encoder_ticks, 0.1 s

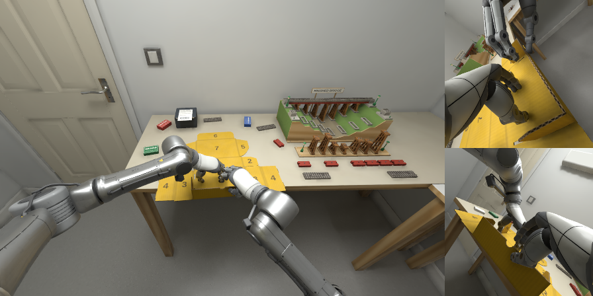R joints 6 18 -37 123 1 -44 17, 561 -32 926, 48 33 -81, 67 46 58, 29, tips 15 28 134, 25 73 135, 6 74 135, -11 75 131. L joints 48 37 -58 100 64 -53 -22, 632 32 869, 16 -1 -99, -13 99 -3, 57, tips 13 -14 134, 24 -88 135, 6 -88 136, -11 -89 131. Torso joints 773. Base. Camera 136 -2 1480, 75 -2 -66, -2 -100 0
2119,2249,1629,3443,2064,1543,2243,29,15,28,134,25,73,135,6,74,135,-11,75,131,2599,2464,1384,3189,2781,1441,1800,57,13,-14,134,24,-88,135,6,-88,136,-11,-89,131,773,0,0,2048

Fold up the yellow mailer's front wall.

2122,2249,1630,3441,2066,1542,2243,40,13,19,136,25,74,136,6,74,135,-11,74,131,2595,2460,1375,3181,2779,1440,1797,56,13,-15,134,26,-86,136,6,-88,136,-11,-89,131,773,0,0,2048
